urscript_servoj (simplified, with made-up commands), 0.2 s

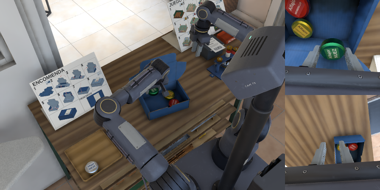R joints 51 50 87 74 -64 102 -53, 513 -335 225, 2 11 -99, -97 26 1, 30. L joints 0 73 64 83 -91 78 63, 533 -87 99, 33 -9 -94, 27 96 0, 56. Torso joints 540. Base. Camera -222 480 1150, 55 -36 -76, -59 -81 -3
right: servoj([0.8869, 0.8749, 1.5101, 1.2904, -1.1203, 1.7782, -0.9275])
right: rq_move(187)
left: servoj([0.0024, 1.2673, 1.1200, 1.4563, -1.5862, 1.3538, 1.0983])
left: rq_move(126)
set_torso([0.540])
set_base([0.000, 0.000, 0.0000])

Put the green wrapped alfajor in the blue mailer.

left: servoj([0.0099, 1.2950, 1.0856, 1.4707, -1.6155, 1.3151, 1.1206])
left: rq_move(130)
set_base([0.000, 0.000, 0.0001])
